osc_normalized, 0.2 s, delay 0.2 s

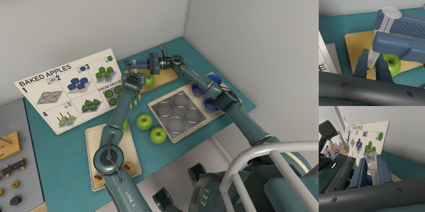R 733 -36 212, 47 88 -1, 88 -47 -2, 20. L 734 -35 142, 70 -42 -57, -52 -86 0, 15. Base. Camera 195 177 774, 42 -29 -86, -54 -84 2

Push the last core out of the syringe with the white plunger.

[0.000, 0.000, 0.000, -0.006, 0.001, 0.002, 0.53, 0.000, 0.000, 0.000, 0.000, 0.000, 0.000, 1.00, 0.000, 0.000, 0.000]
